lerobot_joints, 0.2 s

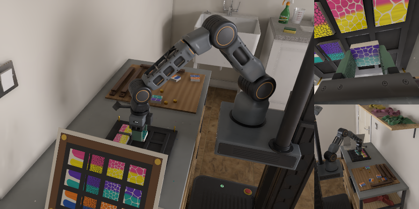R joints -32 36 95 0 49 32, 474 262 61, 0 -1 -100, 1 -100 1, 51. Torso joints 489. Base. Camera 221 1071 737, 19 -82 -54, -97 -25 4
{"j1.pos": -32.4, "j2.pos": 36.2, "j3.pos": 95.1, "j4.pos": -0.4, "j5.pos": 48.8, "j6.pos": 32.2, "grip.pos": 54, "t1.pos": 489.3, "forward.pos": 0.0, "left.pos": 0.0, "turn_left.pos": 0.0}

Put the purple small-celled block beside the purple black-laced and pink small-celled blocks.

{"j1.pos": -33.6, "j2.pos": 38.4, "j3.pos": 92.6, "j4.pos": -0.2, "j5.pos": 48.9, "j6.pos": 33.3, "grip.pos": 43, "t1.pos": 489.3, "forward.pos": 0.0, "left.pos": 0.0, "turn_left.pos": 0.0}
